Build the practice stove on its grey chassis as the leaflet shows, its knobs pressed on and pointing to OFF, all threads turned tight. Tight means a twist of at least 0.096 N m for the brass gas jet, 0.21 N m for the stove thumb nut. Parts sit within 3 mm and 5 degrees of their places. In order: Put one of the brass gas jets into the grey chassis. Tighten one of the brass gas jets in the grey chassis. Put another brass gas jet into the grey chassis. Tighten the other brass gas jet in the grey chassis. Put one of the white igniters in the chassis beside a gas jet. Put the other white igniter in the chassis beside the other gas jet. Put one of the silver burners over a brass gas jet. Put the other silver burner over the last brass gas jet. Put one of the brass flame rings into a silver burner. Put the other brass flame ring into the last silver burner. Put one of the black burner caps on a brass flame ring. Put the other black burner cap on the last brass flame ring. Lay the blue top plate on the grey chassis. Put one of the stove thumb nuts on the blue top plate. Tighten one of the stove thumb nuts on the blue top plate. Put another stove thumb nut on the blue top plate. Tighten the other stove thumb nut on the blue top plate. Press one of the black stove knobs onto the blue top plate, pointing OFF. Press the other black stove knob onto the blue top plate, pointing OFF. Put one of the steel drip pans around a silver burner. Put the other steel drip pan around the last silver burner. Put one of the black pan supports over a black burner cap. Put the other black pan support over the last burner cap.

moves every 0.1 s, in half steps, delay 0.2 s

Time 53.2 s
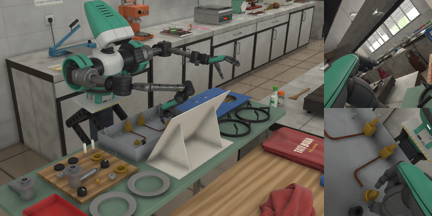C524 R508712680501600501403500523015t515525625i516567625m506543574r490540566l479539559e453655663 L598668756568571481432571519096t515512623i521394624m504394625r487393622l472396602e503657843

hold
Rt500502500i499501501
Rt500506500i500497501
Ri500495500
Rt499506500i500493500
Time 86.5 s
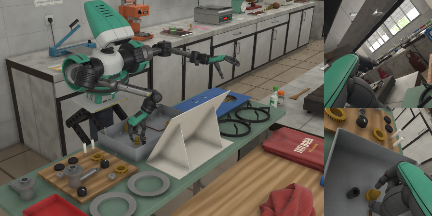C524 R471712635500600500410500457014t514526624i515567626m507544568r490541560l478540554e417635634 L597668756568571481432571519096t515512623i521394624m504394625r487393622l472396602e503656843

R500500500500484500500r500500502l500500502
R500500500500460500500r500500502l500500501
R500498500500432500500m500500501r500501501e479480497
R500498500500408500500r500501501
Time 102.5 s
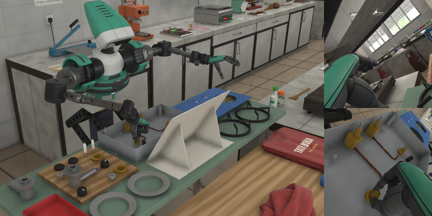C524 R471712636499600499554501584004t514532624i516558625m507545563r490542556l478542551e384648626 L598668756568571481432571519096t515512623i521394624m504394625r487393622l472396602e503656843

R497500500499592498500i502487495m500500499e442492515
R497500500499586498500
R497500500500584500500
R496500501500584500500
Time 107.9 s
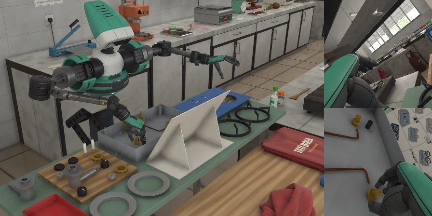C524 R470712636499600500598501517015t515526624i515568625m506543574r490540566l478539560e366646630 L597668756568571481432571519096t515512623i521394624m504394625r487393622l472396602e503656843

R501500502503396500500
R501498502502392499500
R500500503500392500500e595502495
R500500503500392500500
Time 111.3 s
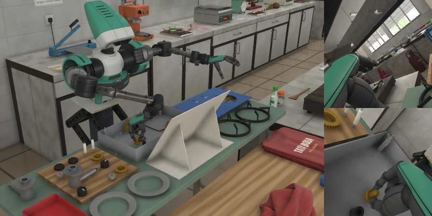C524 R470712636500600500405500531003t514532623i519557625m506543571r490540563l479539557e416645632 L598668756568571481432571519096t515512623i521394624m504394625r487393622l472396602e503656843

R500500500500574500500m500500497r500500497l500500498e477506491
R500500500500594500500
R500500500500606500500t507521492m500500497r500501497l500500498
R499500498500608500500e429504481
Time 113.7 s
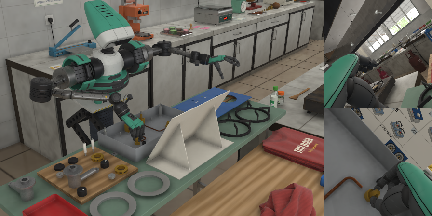C524 R471712635500600500588500452003t514533623i516558625m506545562r490543556l478542551e367648630 L598668756568571481432571519096t515512623i521394624m504394625r487393622l472396602e503656843

R497498503498536501500t508519493
R497498503498536501500
R497498503498536501500
R497500503498536501500t510520493
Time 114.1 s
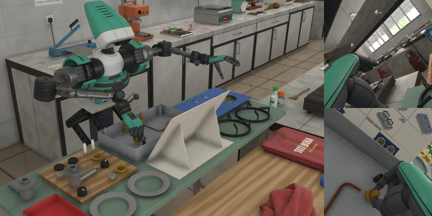C524 R471712635500600500575500434003t513534623i516558625m506545562r490543556l478542551e372647628 L598668756568571481432571519096t515512623i521394624m504394625r487393622l472396602e503657843

R497500503498536501500
R497498503501536502500
R500498506501536502500e539490496
R502498506500536500500
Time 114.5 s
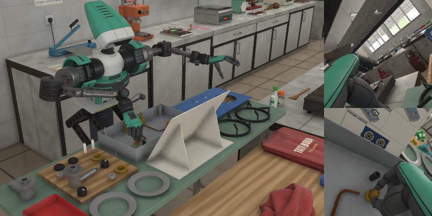C524 R471712635500600499555499417003t512533623i516558625m506545562r490543556l478542551e379646627 L598668756568571481432571519096t515512623i521394624m504394625r487393622l472396602e503657843

R504498507498534501500
R502498506498530501500
R504498505500524500500
R504498505500514500500t512519493
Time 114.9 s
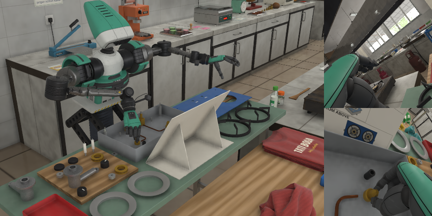C524 R470712635500600500529500404002t513535623i516557625m506545562r490543556l478542551e386645626 L597668755568571481432571519096t515512623i521394624m504394625r487393622l472396602e503656843

hold
hold
Rt512516494i504481492
Rt505507498i501492497
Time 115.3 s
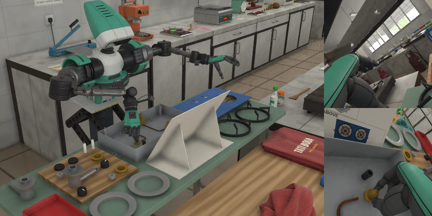C524 R470712635500600500517500402001t511535623i516557625m506545562r490543556l478542551e389645626 L597668756568571481432571519096t515512623i521394624m504394625r487393622l472396602e503656843

R505498506t500499500i498500500
Ri496501500
Rt501498500i499501499
Rt501498500i499501499
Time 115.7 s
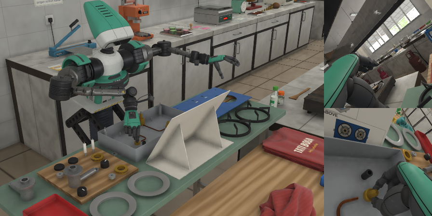C524 R470712635500600500517500401003t511534623i517559626m506545562r490543556l478542551e390645626 L597668756568571481432571519096t515512623i521394624m504394625r487393622l472396602e503656843

Rt501496500i499503499m500500501
Rt502494501i499507500m500500502r500499502l500500503
Rt503495501m500498507r500498506l501498505
Rm500498508r500499504l501497506
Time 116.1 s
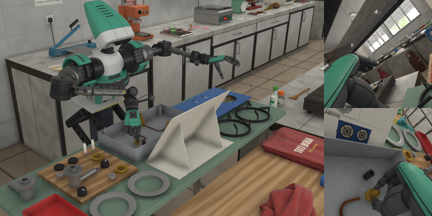C524 R471712636500600500518500402007t511532623i516562625m506545562r490543556l478542551e390645626 L598668756568571481432571519096t515512623i521394624m504394625r487393622l472396602e503656843

Ri500501500m500500505r500498506l501498504
Rt501499500i500499500m500501504r500499505l500500502
Rm500500502r500498503l500500502
Rm500500502r500500502
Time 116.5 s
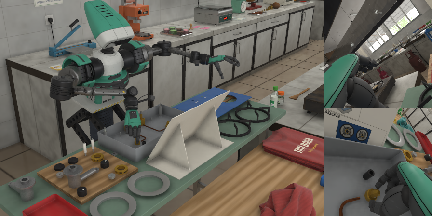C524 R471712636500600500518500402015t514526624i515569625m506543570r490541562l478539557e390645626 L598668756568571481432571519096t515512623i521394624m504394625r487393622l472396602e503656843

Rm500500502
Rm500500502l501500501
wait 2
R500490500
R500478500
R500474500e496484501
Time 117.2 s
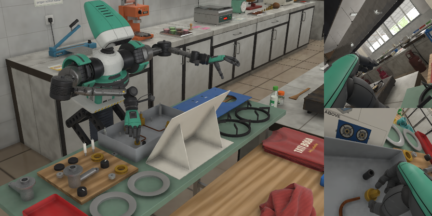C524 R470712636500600500518500402015t515526624i515568625m506543574r490540566l479539560e390645626 L597668756568571481432571519096t515512623i521394624m504394625r487393622l472396602e503656843

R498476501500498500500
R500484500500480500500
R500492500500454500500
R499498498501426502500
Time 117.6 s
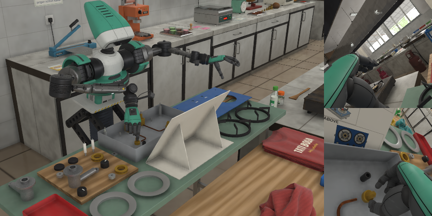C524 R470708636500600500518500402015t515526624i515568625m506543574r490540566l479539560e389643627 L597668756568571481432571519096t515512623i521394624m504394625r487393622l472396602e503656843

R497500500501402502500e403516512
R499500498502392499500
R500500500502394499500
R500500500502400499500
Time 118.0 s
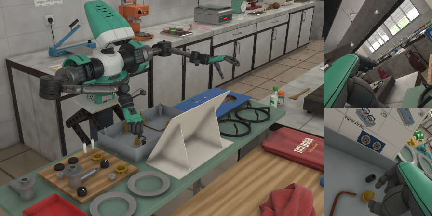C524 R471707636498600500562501422015t515526624i515568625m506543574r490540566l479539560e375645628 L598668756568571481432571519096t515512623i521394624m504394625r487393622l472396602e503656843

R500498500502406499500
R502498499502412499500e491498502
R502500499502414499500
R502498499502414499500
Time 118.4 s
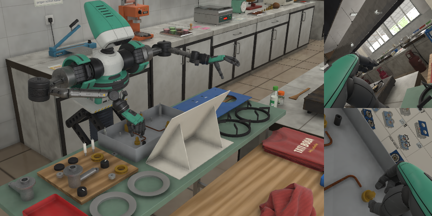C524 R470707636498600499599502484015t515526624i515568625m506543574r490540566l479539560e364648631 L597668756568571481432571519096t515512623i521394624m504394625r487393622l472396602e503656843

R500500500502408499500
R501500502502396499500
R500500503503388500500
R500500503503386500500
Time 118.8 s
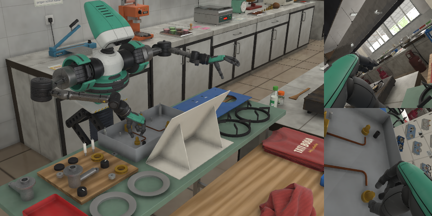C524 R471707636499600499589501545015t515526624i515568625m506543574r490540566l479539560e368648629 L597668756568571481432571519096t515512623i521394624m504394625r487393622l472396602e503656843

R501500502502396499500
R500500503500414500500
R498498501498442501500
R498498501498472501500
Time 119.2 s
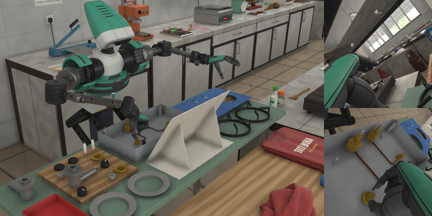C524 R471707636500600500539500592015t515526624i515568625m506543574r490540566l479539560e386650626 L597668756568571481432571519096t515512623i521394624m504394625r487393622l472396602e503656843

hold
hold
hold
R500500500t500499501i500501501
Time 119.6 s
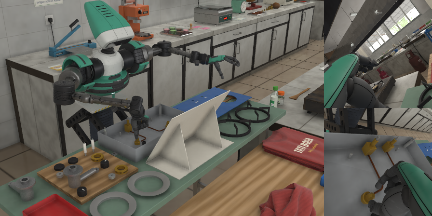C524 R471707636500600500505500600015t515526624i515568625m506543574r490540566l479539560e393650626 L598668756568571481432571519096t515512623i521394624m504394625r487393622l472396602e503656843

Rt500492502i499510502
Rt500480502i499523501
Rt500470499i500531498
Rt501471497i501526496
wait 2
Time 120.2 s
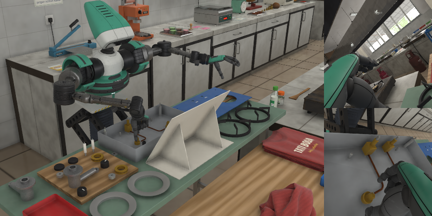C524 R471707636500600499505501600047t514506626i514592627m506544574r490540566l479539560e393650626 L597668756568571481432571519096t515512623i521394624m504394625r487393622l472396602e503656843

hold
hold
Rt500502501i500491502
Rt500508501i500485502
Rt500512501i500484496
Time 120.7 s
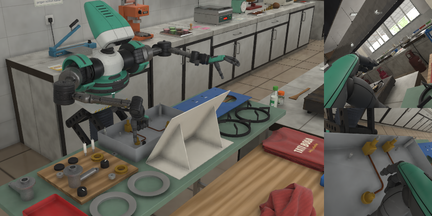C524 R471707636500600499505501600072t515488623i515605624m506544574r490540566l479539560e393650626 L597668756568571481432571519096t515512623i521394624m504394625r487393622l472396602e503656843

Rt500513501i500488491
Ri501489484
Ri501489487
Rt500501497i501490492
